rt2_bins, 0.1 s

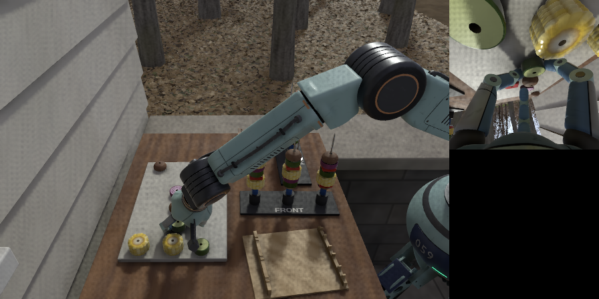R 591 -284 33, 6 -53 -85, 69 -59 42, 44, tips 0 -9 147, 38 22 147, -33 19 147. Base. Camera 724 313 656, -31 -76 -57, -92 38 -1

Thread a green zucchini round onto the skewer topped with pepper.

0 128 128 128 128 128 128 202 128 128 128 128 128 128 128 128 128 128 128 128
